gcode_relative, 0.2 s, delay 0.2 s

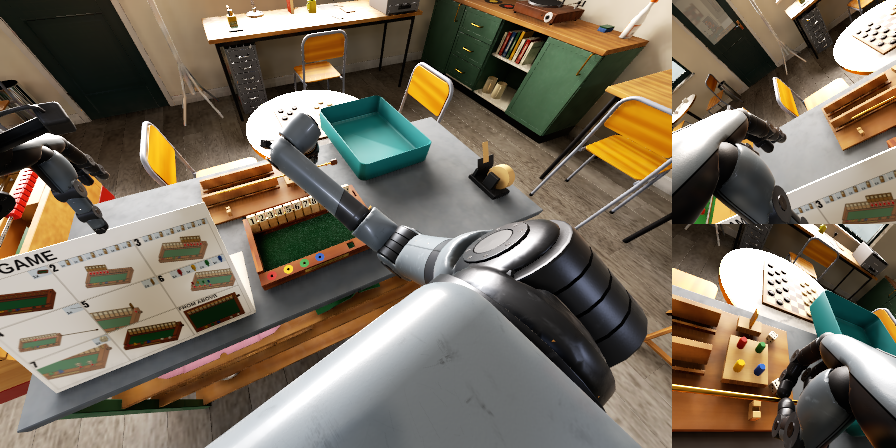R 647 -281 108, -1 8 -100, 80 -60 -6, 0, tips 17 39 107, 24 53 109, 6 44 70, -13 41 62. L 517 124 354, 0 0 -100, -100 0 0, 96, tips 17 13 122, 29 -106 123, 6 -107 125, -18 -107 121. Base. Head -34 54. Camera 111 -40 624, 49 -33 -81, -56 -83 0

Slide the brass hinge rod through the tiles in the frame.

T1 G91 G1 X-18.9 Y-43.0 Z-0.1 A0.5 B1.3 C0.0 S0.5
